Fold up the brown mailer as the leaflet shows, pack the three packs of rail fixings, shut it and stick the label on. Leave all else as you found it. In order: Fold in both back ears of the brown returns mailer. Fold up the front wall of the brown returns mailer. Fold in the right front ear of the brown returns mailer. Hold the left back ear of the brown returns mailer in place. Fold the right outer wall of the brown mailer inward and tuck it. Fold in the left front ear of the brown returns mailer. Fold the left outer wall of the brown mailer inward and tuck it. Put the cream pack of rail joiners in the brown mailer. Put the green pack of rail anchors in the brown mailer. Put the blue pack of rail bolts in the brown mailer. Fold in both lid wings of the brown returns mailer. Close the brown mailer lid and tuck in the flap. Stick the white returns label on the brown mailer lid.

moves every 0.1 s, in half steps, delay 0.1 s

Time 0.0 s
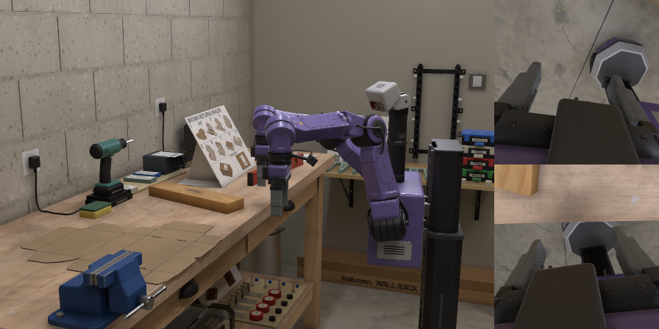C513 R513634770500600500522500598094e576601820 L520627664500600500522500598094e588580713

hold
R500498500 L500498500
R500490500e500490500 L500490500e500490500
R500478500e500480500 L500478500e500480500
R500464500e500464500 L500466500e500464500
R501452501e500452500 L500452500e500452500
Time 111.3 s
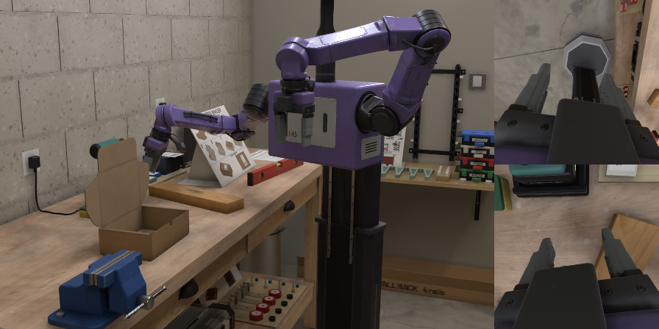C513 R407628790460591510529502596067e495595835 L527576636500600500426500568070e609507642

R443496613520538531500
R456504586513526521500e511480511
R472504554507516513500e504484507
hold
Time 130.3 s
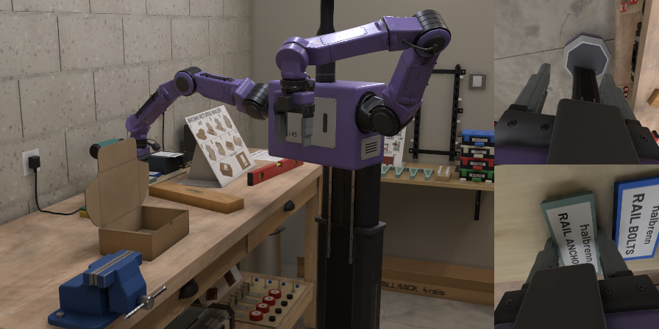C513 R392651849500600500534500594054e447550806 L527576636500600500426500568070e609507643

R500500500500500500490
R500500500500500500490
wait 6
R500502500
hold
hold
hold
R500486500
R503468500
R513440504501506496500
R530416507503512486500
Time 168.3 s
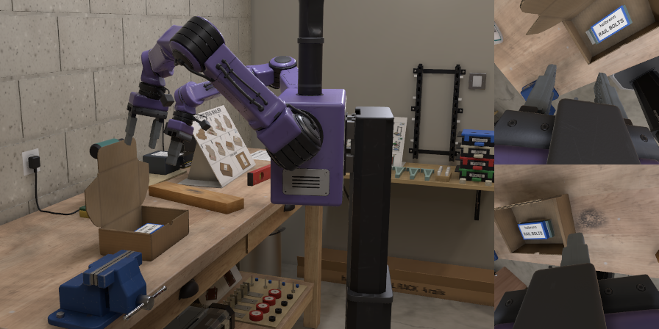C513 R438608722473593474531534589000e528540770 L426579655472596499591526532055e471513578

L424492591490590521500
L412486571490582521500
L410484554492574520500
R499500499 L419484538493560516500
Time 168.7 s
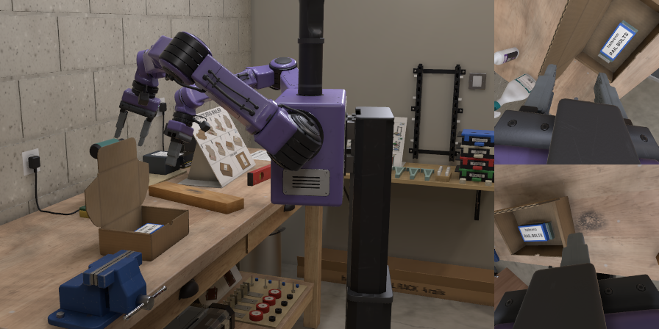C513 R438608722473593474531534589000e528541771 L414578667465593508593536490055e464521585

L434486527496546513500
L456490516497530508500
hold
hold
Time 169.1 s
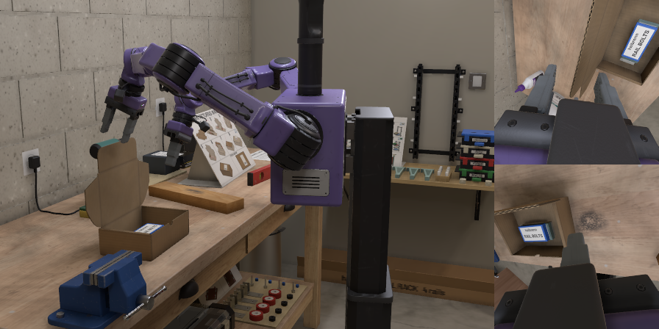C513 R438608722473593474531534589000e528541771 L406576671462592513587540470055e461525587

hold
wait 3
L500498500
L503496500
hold
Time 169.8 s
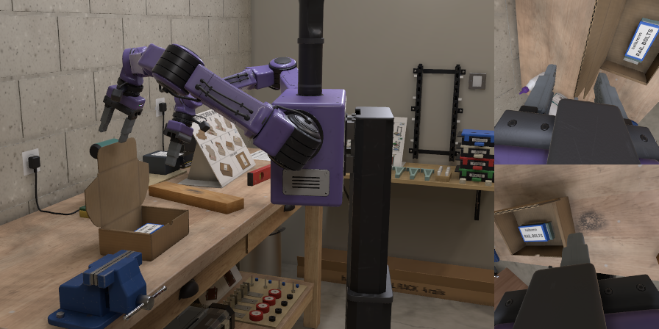C513 R438608722473593474531534589000e528541770 L406576671462591514586540470055e461525587

hold
hold
hold
L497512500
L494524500e490514499
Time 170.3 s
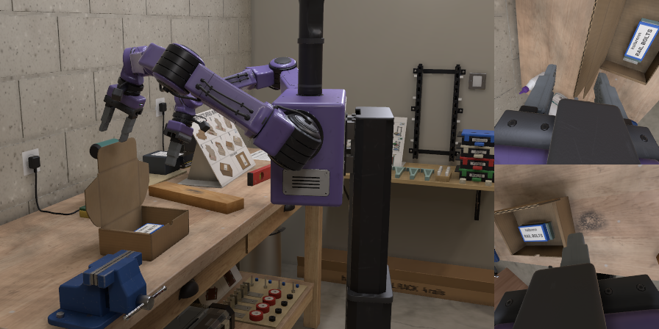C513 R438608722473593474531534589000e528541770 L406575671462591514586541470055e462525587

L492544500e486522497
L489554500
L489554500
L492548500500500500460
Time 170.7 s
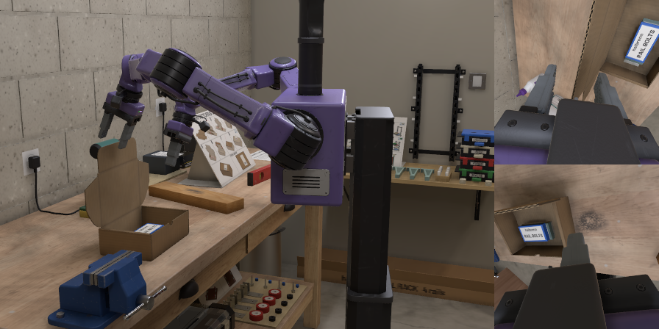C513 R438608722473593474531534589000e528540771 L404582671462591513586540470055e459528587

L497532500500500500460
L500518500500500500460
L500508500500500500488
L504502499501500504500
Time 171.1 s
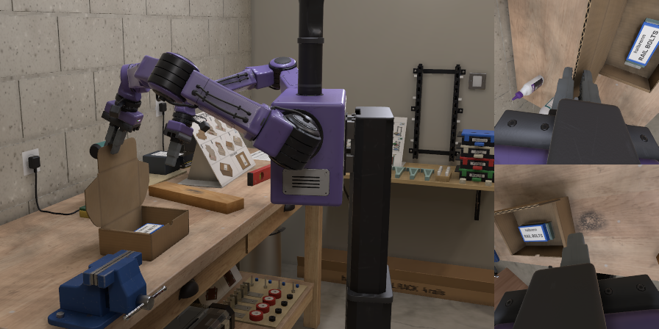C513 R438608722473593474531534589000e528540771 L404586671462591513586540470011e459529587

L516504493508498523500
L533508487516498544500e521462445
L542512483523500562500e530452439
L547514482525500571500e531454452
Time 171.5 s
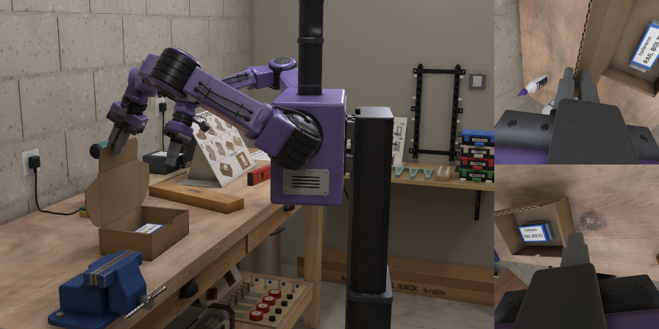C513 R438608722473593474531534589000e528540771 L407586670447583517579556473011e461525581

L542520483527502575500e527462473
L537524486527502575500e516478499
L531528489527502575500e501498518
L530534490527502569500e486518537
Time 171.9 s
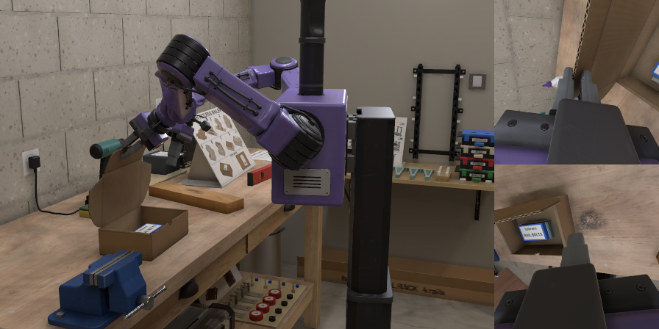C513 R438608722472592474531534589000e528540771 L413588667420553526550585482012e465520579

L531548492520502551500e479532541
L534562492514504531503
L530574493
L523580494503502506509
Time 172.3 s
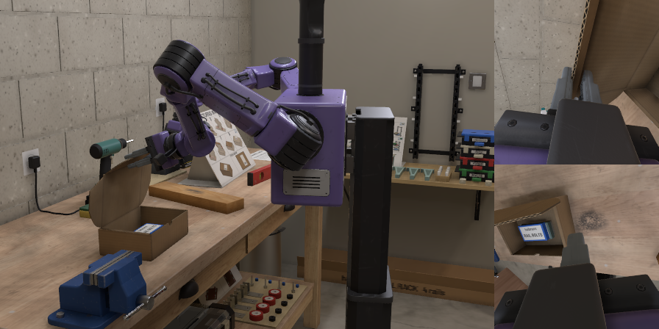C513 R438608722473593474531534589000e528541770 L418595666410531531530595490015e461525584

L511578497
L501576501499500499510
L490568504
L484558507499500499504
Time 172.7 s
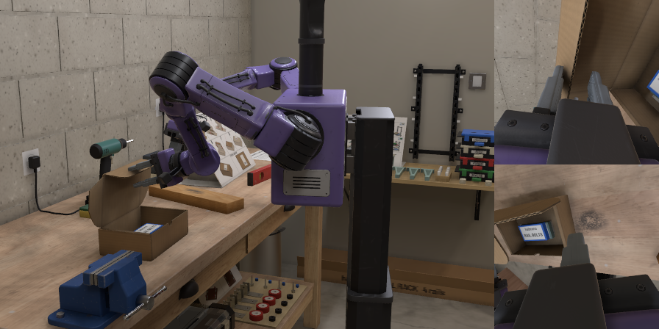C513 R438608722472593474531534589000e528541770 L419606666410530531529595490036e458531589

L484540507
L493520504
L506484500
L517450494
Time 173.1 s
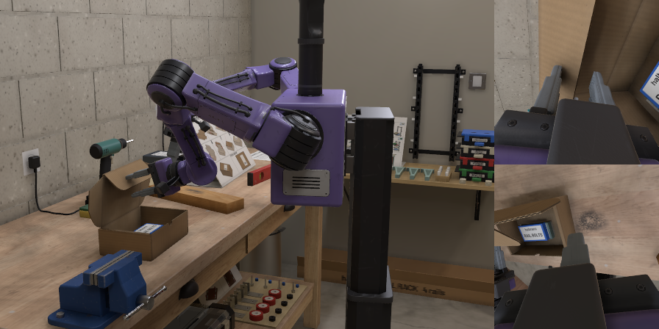C513 R438608722473593474531534589000e528541770 L418610666410530531528595490040e457533591

L514420494500500497500e523448460
L511404494
L533412487
L559432475503498497500
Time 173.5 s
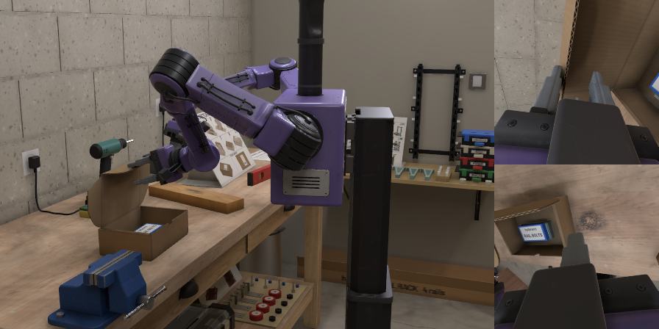C513 R438608722473593474531534589000e528541770 L420598665410531531529595490040e461525585

L555464453511488483500
L531490435521474465500
L501508422531462449500e506502412
L484518417537454441500e503512401
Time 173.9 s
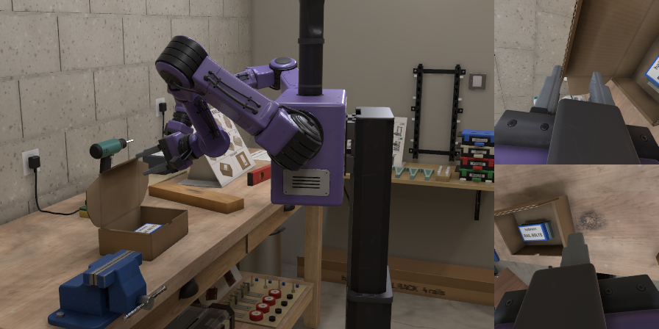C513 R438608722473593474531534589000e528541771 L427593658412540526542591501040e464521577

L479520414538452436500e506520395
L480520415538452436460e510522394
L482520417538452436500e516526394
L483520421538452436500e518530400
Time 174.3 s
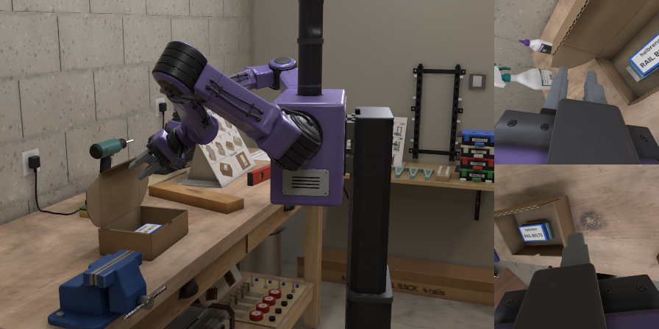C513 R438608722473593474531534589000e528540771 L424596645424563516564570530000e465524561

L477522426538452436500e517536409
L472522435538452436500
L465524445540452438500
L458526455540452438500
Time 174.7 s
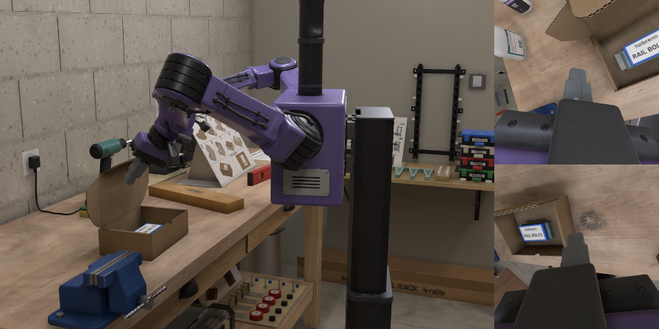C513 R438608722473593474531534589000e528540771 L420600634444582514571539559000e468530549

L452526463540452438500
L448526467538452436500
L448526470538454436500e487548482
L448526470540454438500e484550487
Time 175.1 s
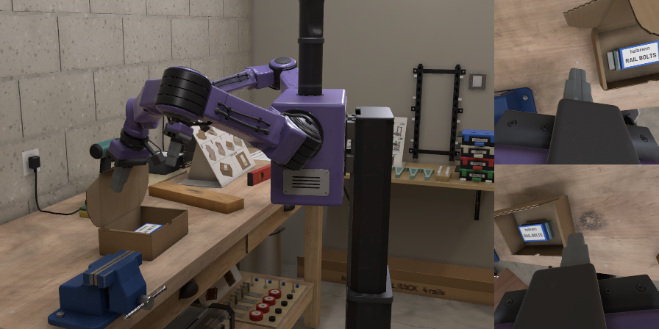C513 R438608722473593474531534589000e528540771 L413604629468593521561503580000e467535544

R500500500 L452522475537458443500e484550490
L456520476533462450500
L466514483527468459500
L473510487520476469500
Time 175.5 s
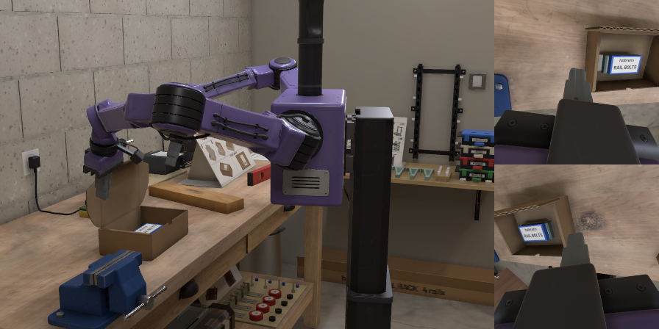C513 R438608722473593474531534589000e528541771 L406607625489594533540474588000e465542543

L484506493513484479500
hold
hold
L499500499
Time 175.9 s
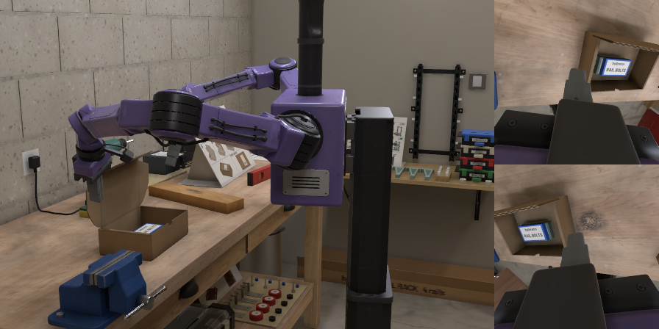C513 R438608722473593474531534589000e528541771 L404608624495592538531466589000e464544544

hold
hold
R484502504500498497500 L487502507499500499500
R467504507499496496500 L472504514499502496500
R445508513497494492500 L453508524497502492500
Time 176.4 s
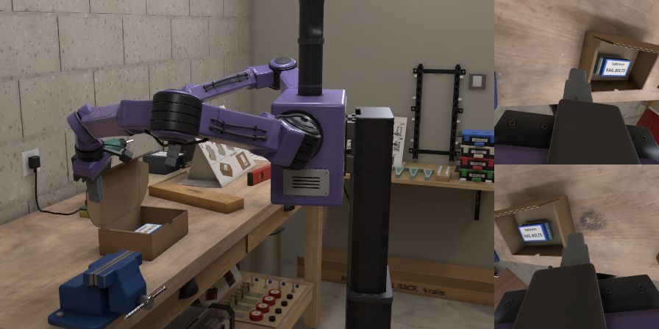C513 R437608723474593474531534589000e526540770 L403608625496593537531466589000e463544545

R429510514496492487500 L441510531496504487500
R424510509494492486500 L441512537494504486500
R428508499493492484500 L449508542494506483500
R446504480493494484500 L473504544494506483500
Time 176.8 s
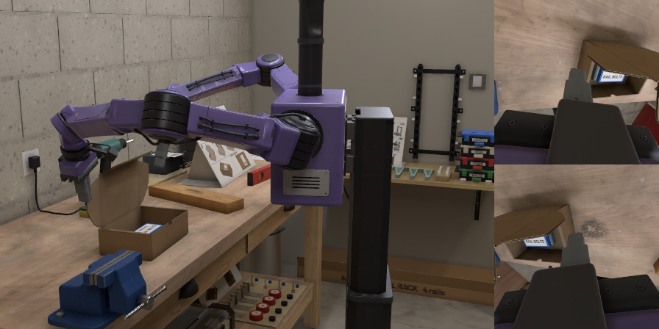C513 R427609724480594471530534589000e518538766 L395609629502593535530466589000e458545554

R467500467493494484500 L497500545494506483500
R493498462494494486500 L520498534494506486500e487508541
R517500463496494487500e482500490 L535498518496504487500
R534500466494494486500 L548498506496504487500
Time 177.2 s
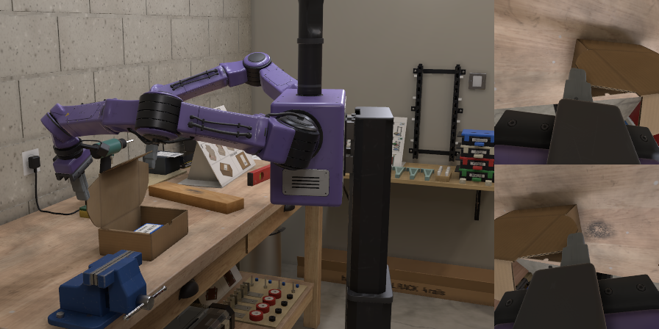C513 R423610720490594468530534589000e506536760 L394610635512594532530466589000e454547566

R544500459493494484500 L558500504496506484500
R548500443493494482500 L572500516496508482500
R544502428493494482500 L578500530496508482500
R534502418493492482500 L575502544496508482500
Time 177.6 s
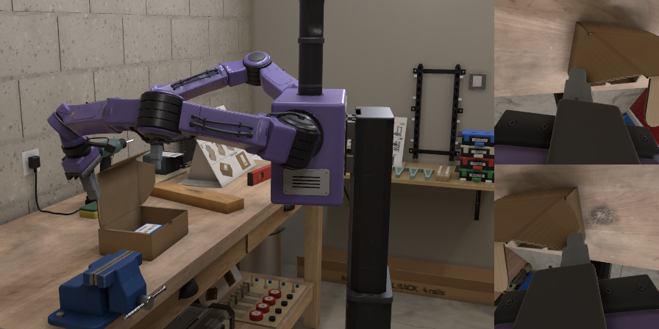C513 R429609713499594465530534589000e506536760 L404609636520594529530466589000e454546565

R520504418493494482500 L566504552496506482500
R506504426494494486500 L550504555496506484500
R494506441496496487500 L533504552494504486500
R486512463504498482500e450504459 L511512540484502487500e489510565
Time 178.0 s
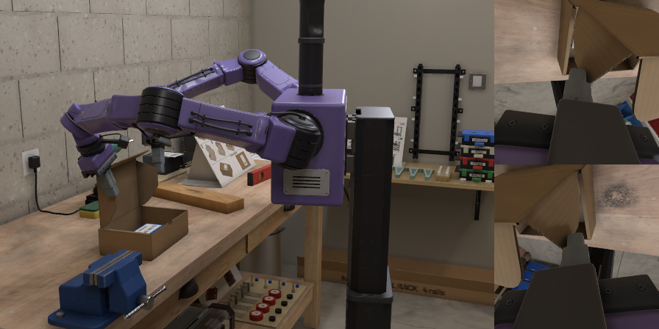C513 R432610702508592463530534589000e501534755 L412610644529592526530466589000e453545570

R480520486513502473500 L494520525473498487500e487518586
R477528500520502466500 L483528514463498486500
R476532507524504465500 L477534508459496487500
R482538507520502475500 L483538506469498492500
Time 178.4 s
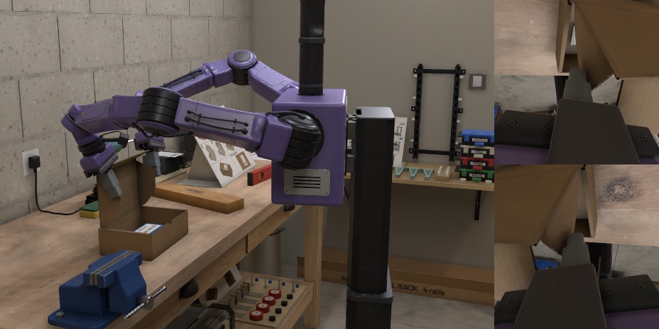C513 R429613701521593470535522591000e491535746 L411613647535593512527477594000e452548583

R493542501513502487500 L493542504
R510534496507500501500 L510534499493500504500
R524524490507500510500 L524524493500500511500
R534522489508500517500 L533522487504500518500
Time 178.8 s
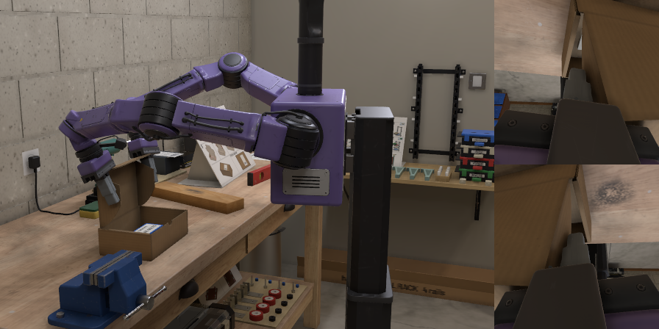C513 R429617701524594475536516592000e488536743 L411617647535594506527484595000e451549587

R538526487510500521500 L537526486507500524500
R540534486511500528500e544474530 L540532486510500530500e511466412
R541540484513498533500 L541540484511500534500e516470411
R544548484513498535500 L544546484513500535500e517478415
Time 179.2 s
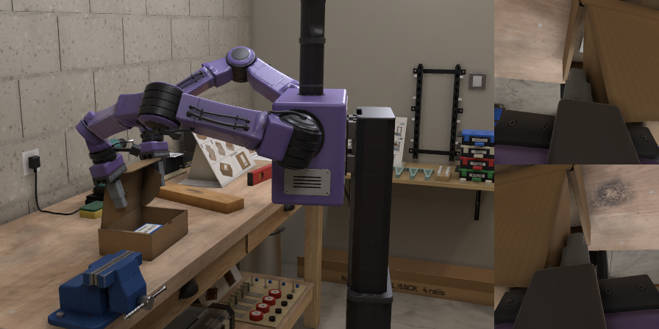C513 R435620699510597480534515593000e495531747 L417620645520597510529485595000e453543575

R544554484511498534500 L544552484511502534500
R548556486507500524500 L547556482508502523500
R551558489 L547558479
R547554496 L541554476503500503500
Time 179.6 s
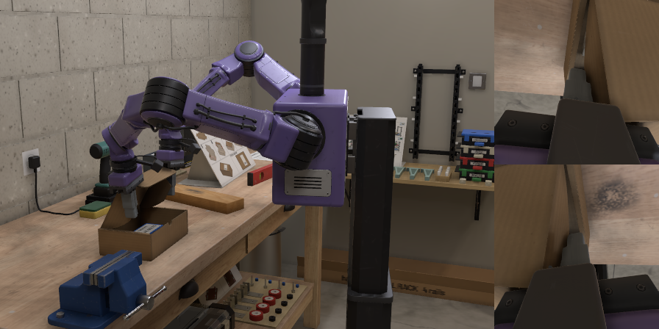C513 R442627696494599485531516594000e499527749 L424626642505599515532484593000e456541565

R541548501 L531548475
R530540501 L524538482
R523530497 L521530487
R520526494 L518524493
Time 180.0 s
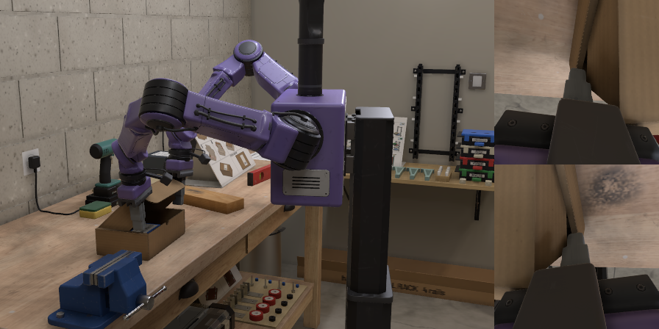C513 R447633696494599485531516594000e500527749 L428633639505599515532484594000e456541562

R516524493e492508500 L516522496
Re493508501 L510516499e497510497
R506512497
L503506500
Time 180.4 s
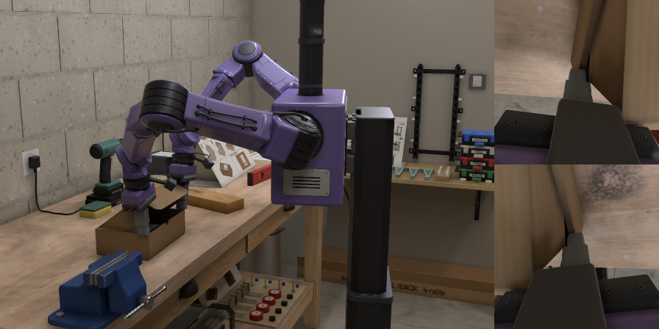C513 R449635696494599485532516594000e499528749 L430635639505599515531484594000e456542561

hold
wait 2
R503510500 L503490497499506499500
R501512499 L503470494497514500500
L504440490499526501500
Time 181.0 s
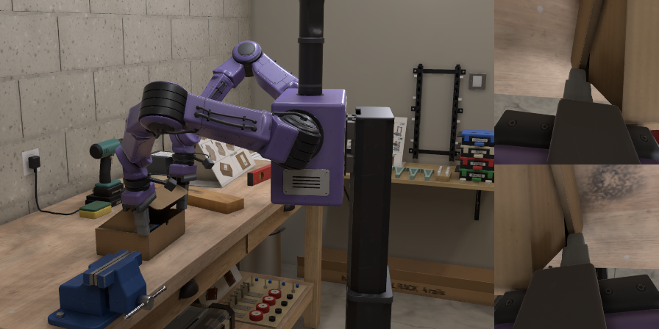C513 R449635696494599485532516594000e499528749 L430635638505599515532484593000e456542561

L503410486497536503500e521470470
L503384483499548504500e527466465
L506368486499560504500e527464470
L506376508497576506500e516468496
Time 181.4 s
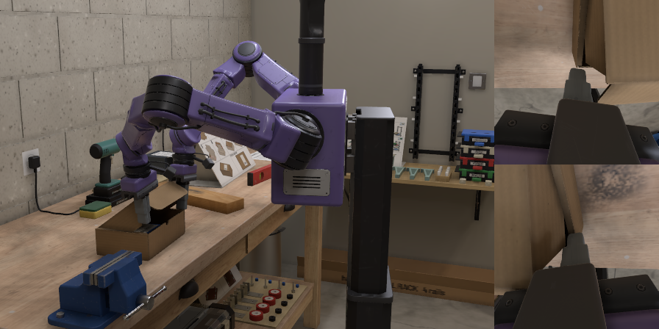C513 R449635696494599485532516594000e499528749 L431622636506599513549486586000e460537557

R503512500 L508398537496588507500e499478530
L509432568494598506500e482492564
L510458589494602506500e473502586
L510476600496602507500e470512600
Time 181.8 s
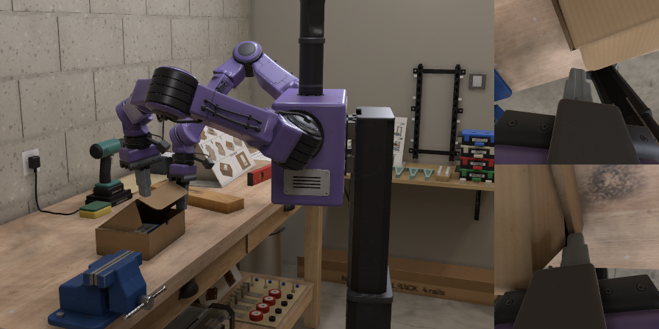C513 R449635696494599485532516593000e499528749 L432607641507599509581489557000e459535563

L510488606496602507540e472520605
L509504607497602508500e475530607
L509522605497600508540e477540607
L507542595497588508540e482548595
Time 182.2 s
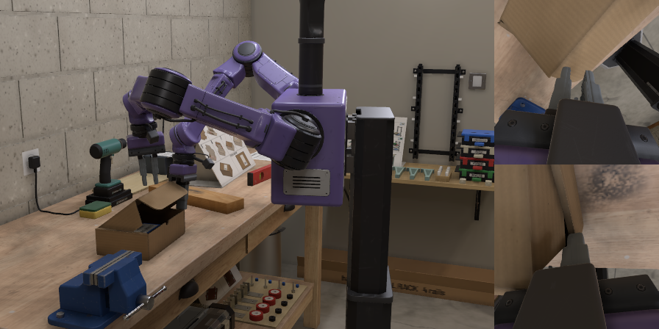C513 R449635696494599485532516593000e499528749 L434605656507600502599493508043e455538578

L507554578499572507540
L504556552499548504521
L501556530500528503500
L497548514
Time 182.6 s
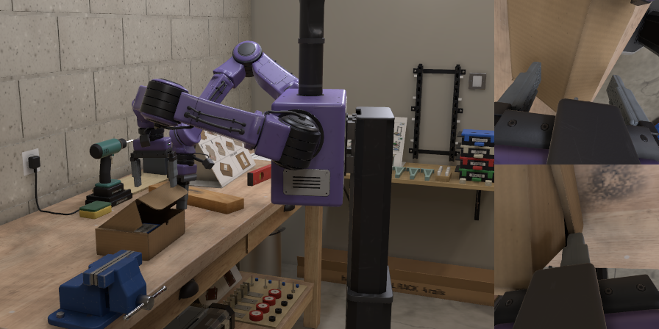C513 R449635696494599485532516593000e499528749 L435612668504600499596496471093e453545589

L494544506
L492542503
L489540503501500501495
L487534504504500510500e496516496
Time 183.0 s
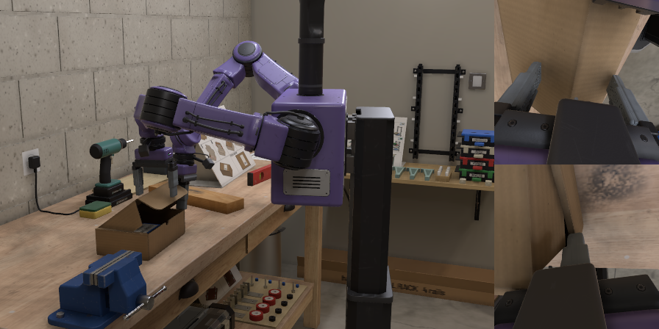C513 R449635696494599485532516593000e499528749 L435619669503600499595497468093e452548590

L486528506507500521491e496512487
L486524506510500530500e497504480
L486520506513500533491
L483514506511500528500
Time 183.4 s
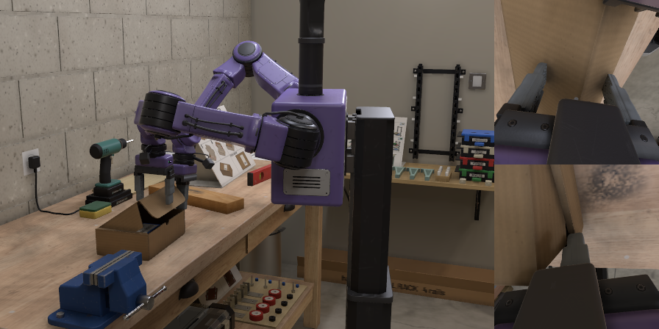C513 R449635696494599485532516593000e499528749 L433622670496600501595504468079e452549589

L480510506507500521490
L483506506504500513500
hold
hold
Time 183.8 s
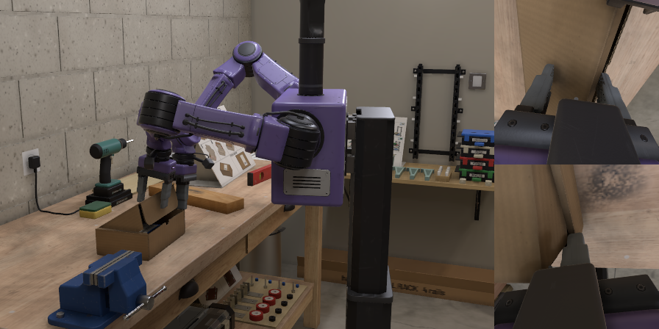C513 R449635696494599485532516593000e499528749 L431624670483598506593518469061e452548587

hold
hold
L496512499499498499500
L497522497500498497500
L501530496
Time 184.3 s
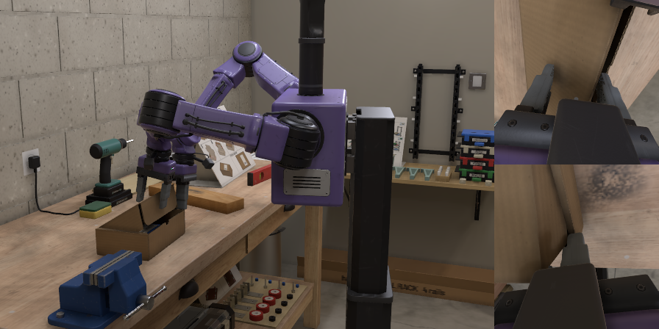C513 R449635696494599485532516593000e499528749 L431624670482598506593518469061e452549587

L508536494500500497500
L517538492497500494500
L525540489496500490500
L533538487494500489500
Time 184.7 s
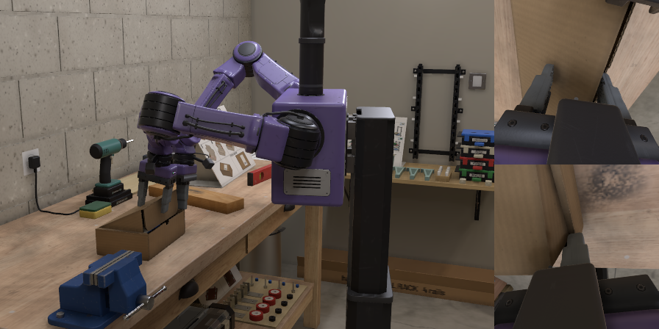C513 R449635696494599485532516593000e499528749 L432628670483598506593518469062e451550587

L537536486e496520496
L531536489497500492500e496522496
L521536493
L510534496
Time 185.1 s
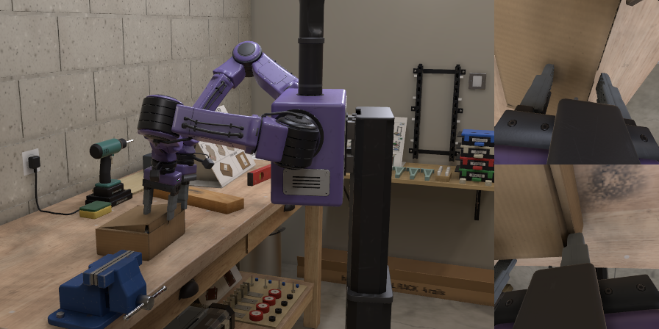C513 R449635696494599485532516593000e499528749 L437633668487599504594514469061e451553586

L504530499
L501522499
hold
hold
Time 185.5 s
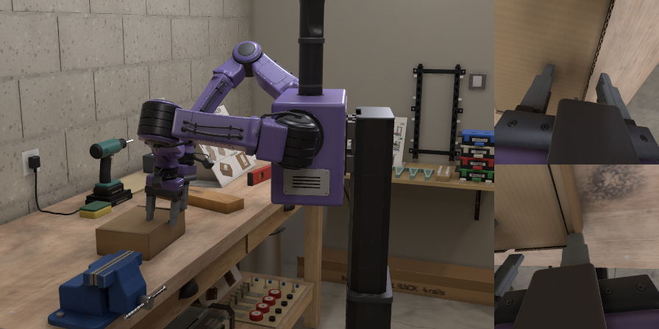C513 R449635696494599485532516593000e499528749 L438637668488599504594513469061e451554587

hold
R503488500 L500486500
R503460500501498499500 L500460497499498496500
R497416503506494497500e535468504 L497426486500486497500e507456479
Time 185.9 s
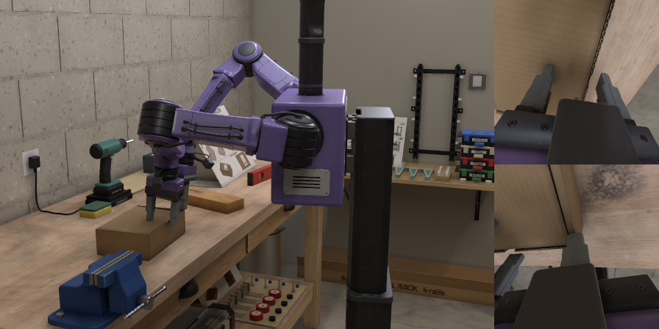C513 R449634696495599485532516594000e500527749 L437636668488599504594513469060e451553586

R492378506511490497500e545456500 L496402470500472497500e508440463
R487360510516482496500 L496408445501450496500
R483364514523478494530 L491428426503434494469
R480384517521476493500 L489448412504420493500
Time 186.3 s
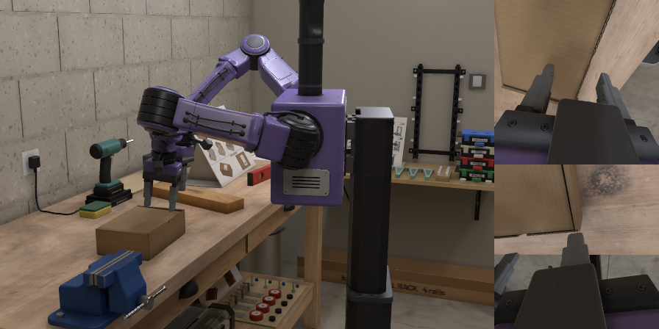C513 R448616697497600491525509596009e506521749 L437623662489599503599511488052e453544580

R480408514520480494500 L487458408504414493500e523450429
R487440510513486496500 L487462405503412492500e525454426
L489464407501412493500e528460429
L490464405501412493500e531462429
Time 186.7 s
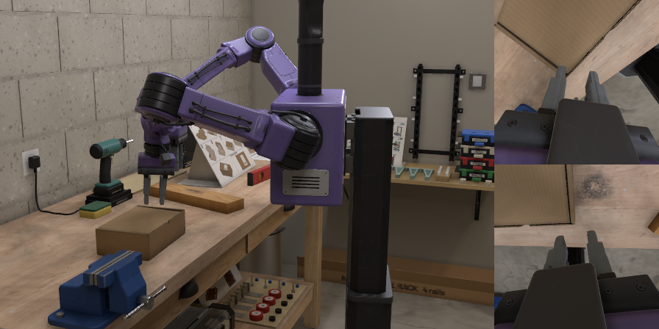C513 R445605699500600499517501599030e507516745 L435617648492600501595508531029e456537569

L491464407501410493500
L489464407503410492500
L489464407503410492500
L489464407504410493500e544472431
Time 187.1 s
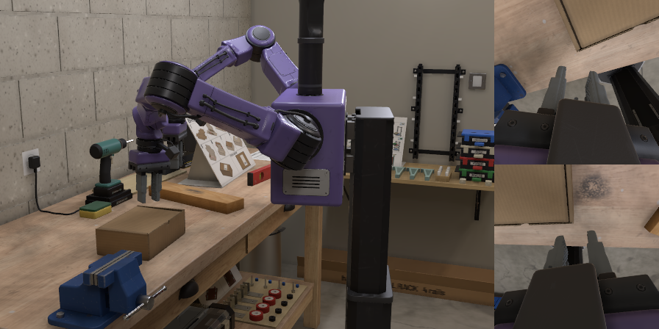C513 R445604699500600500516500599030e507516745 L434611634495600500572504570029e462531559

L490464408503412494500e545476432
L491468415503418494500e544482436
L491472424501428493500e541484448
L493476439500442494500e534488460
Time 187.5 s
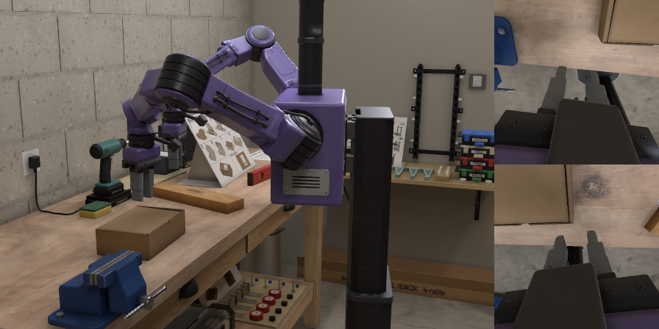C513 R445604699500600500516500599030e507516745 L432606621498600500536500593029e469528549

L493482453501456496500
L496488470500472497500
hold
hold
